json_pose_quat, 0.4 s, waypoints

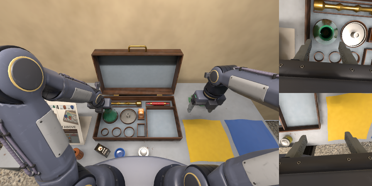R 357 -287 280, 0 0 -100, 0 -100 0, 87. L 433 201 170, 31 0 -95, -1 -100 0, 62. Base. Head 0 52. Camera 48 -1 800, 62 0 -78, 0 -100 0
{"right": {"position": [0.357, -0.287, 0.280], "rotation": [0.001, -1.000, 0.000, 0.000], "gripper": 0.087}, "left": {"position": [0.433, 0.201, 0.170], "rotation": [0.001, -0.988, 0.003, -0.156], "gripper": 0.062}, "base": [0.000, 0.000, 0.000], "head": [0.000, 0.901]}

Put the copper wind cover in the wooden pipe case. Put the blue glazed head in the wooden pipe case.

{"right": {"position": [0.371, -0.145, 0.216], "rotation": [0.001, -1.000, 0.000, -0.001]}, "left": {"position": [0.409, 0.202, 0.183], "rotation": [0.001, -0.998, 0.003, -0.068], "gripper": 0.068}}
